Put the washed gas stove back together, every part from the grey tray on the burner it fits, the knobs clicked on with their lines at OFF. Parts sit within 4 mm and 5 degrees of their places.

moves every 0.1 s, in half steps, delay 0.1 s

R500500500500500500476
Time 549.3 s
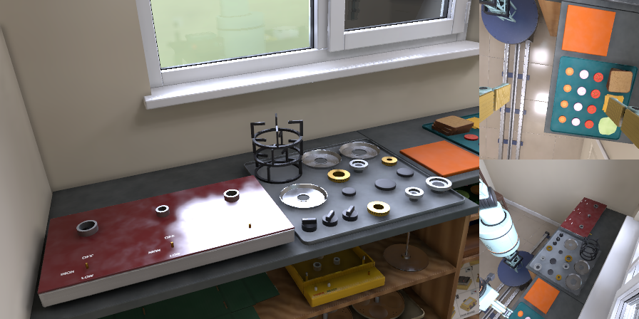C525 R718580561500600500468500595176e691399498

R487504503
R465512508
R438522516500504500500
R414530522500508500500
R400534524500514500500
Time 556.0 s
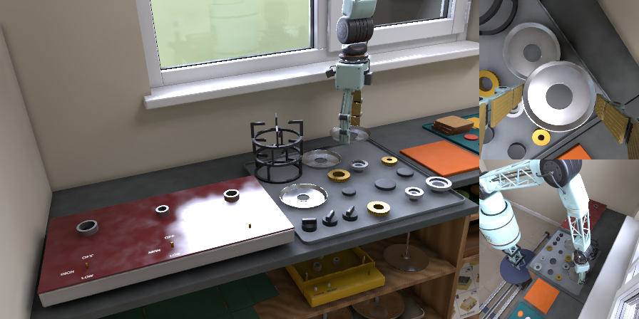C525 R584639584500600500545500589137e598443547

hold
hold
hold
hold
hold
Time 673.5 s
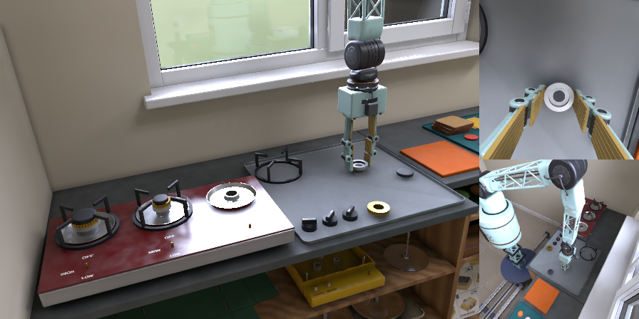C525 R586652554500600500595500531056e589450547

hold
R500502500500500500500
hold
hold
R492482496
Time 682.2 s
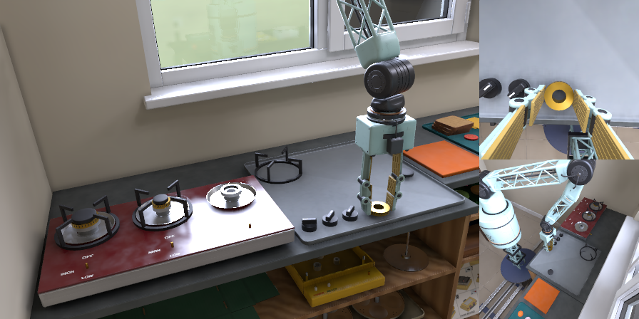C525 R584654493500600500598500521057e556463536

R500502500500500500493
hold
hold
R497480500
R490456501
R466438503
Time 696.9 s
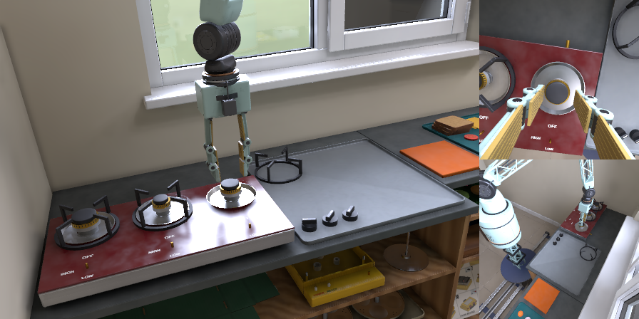C525 R487624502500600501595500531061e522429480

R553496586500530500540
R552508587500538500540
R549514584502540499540
R551516583502540499540
R549518581502538499540
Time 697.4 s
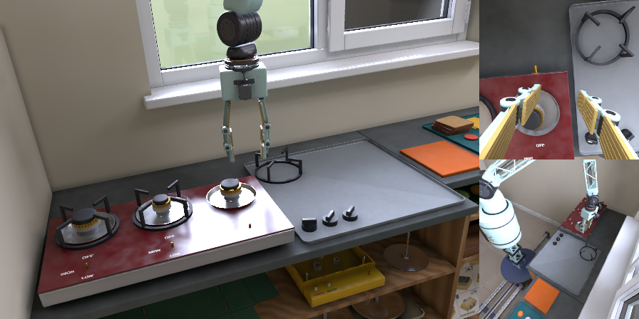C525 R499623524499600500600501505083e534429496

R549518584502538499540
R549518584502540499540
R549524581502540499540
R549530581503538500536
R548540580504528499500
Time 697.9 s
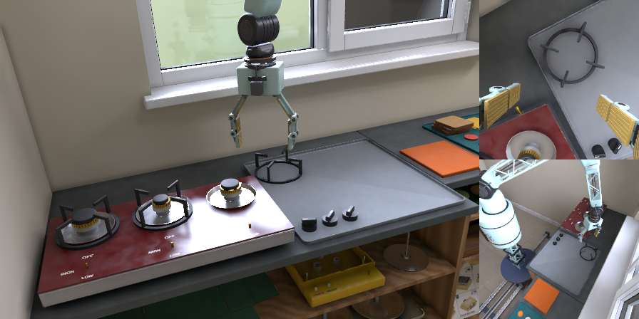C525 R512628545500600499595500470155e544435512

R544548575504520499500
R531552552
R517546530
R505526509
R501510502503500500500
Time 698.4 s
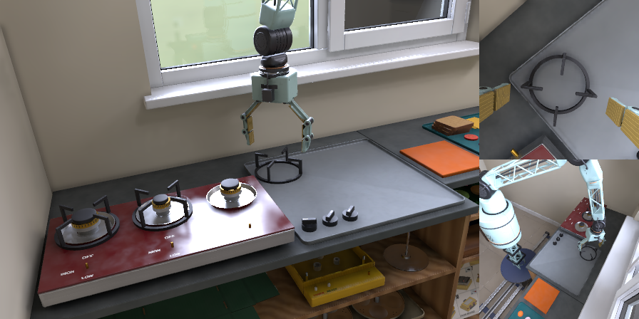C525 R522639560500600499589500455176e550446524

hold
hold
R500516500
R500532500
R500546500
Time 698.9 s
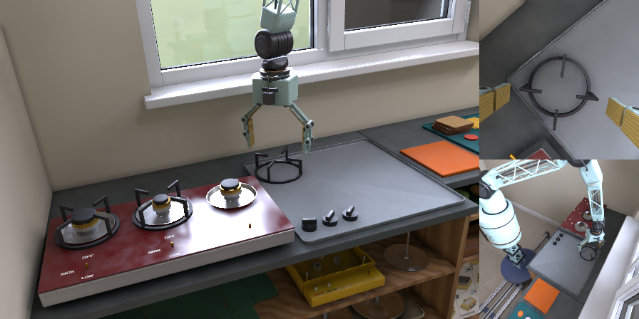C525 R522641561500600500589500455176e550448525

R500548500
R502540499
R500530500501502502480
R500516500
R500510500
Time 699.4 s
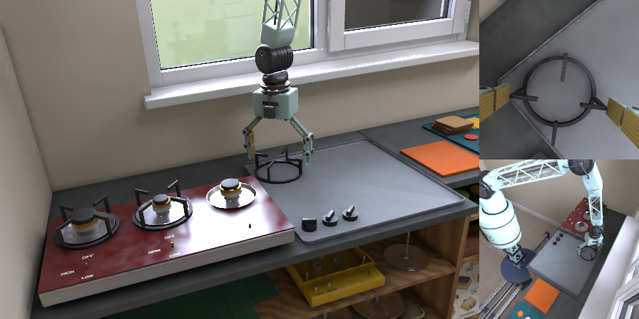C525 R522652561500600500589500454176e548457528

hold
hold
hold
R500504500502500499492
hold
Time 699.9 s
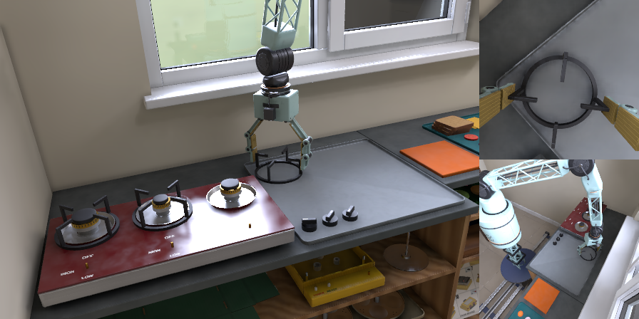C525 R522653561500600500589500454163e548458528

hold
hold
R500478500
R497452497
R487420482
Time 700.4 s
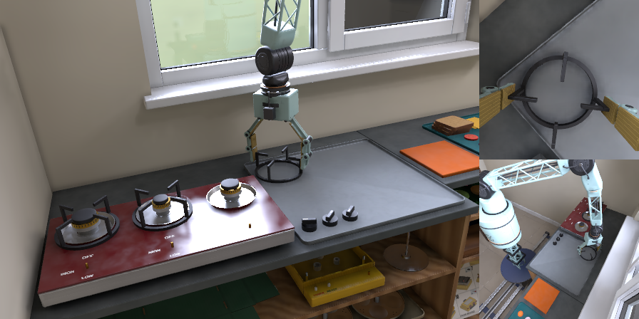C525 R522650561500600501589501454163e547457527

R478408461
R463416440
R453430422
R446448410
R442454405497498500500
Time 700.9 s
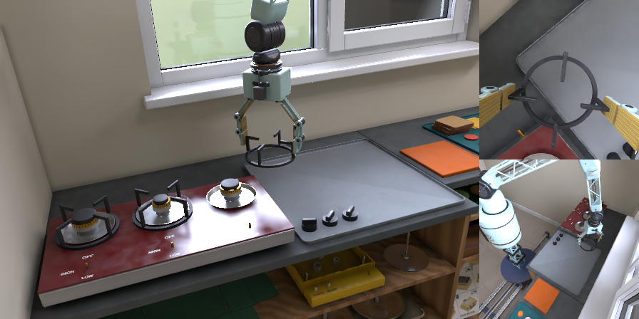C525 R514631547500600502589501454163e545438515

R443460404
R442464405
R442470402
R441476401
R439490399
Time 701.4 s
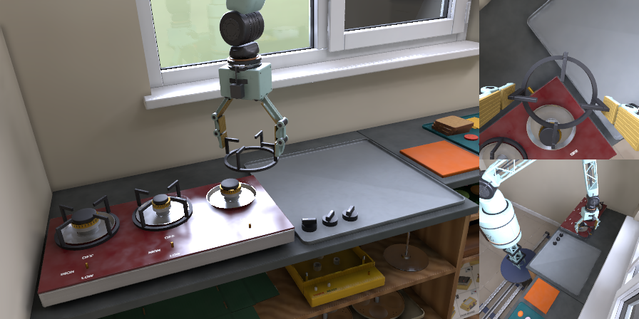C525 R499622522500600502589501454163e534428496

R439504402
R448530416
R459554432
R477562460
R487552482
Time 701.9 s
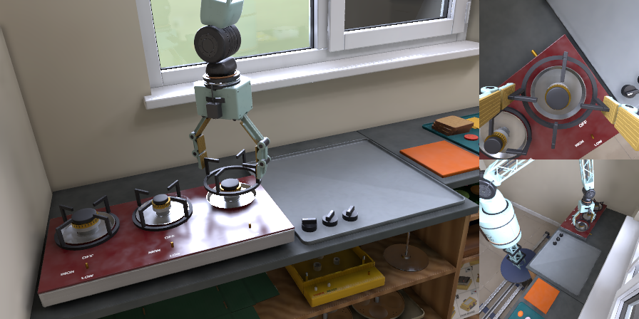C525 R486629501501600501589500454163e521431480

R499528496
hold
R501500502
hold
hold
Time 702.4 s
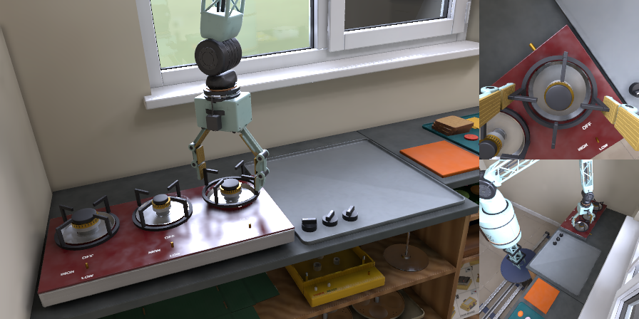C525 R485634500500600500589501454163e517437481

hold
R502500499
R500504497
R500506497
R500508500
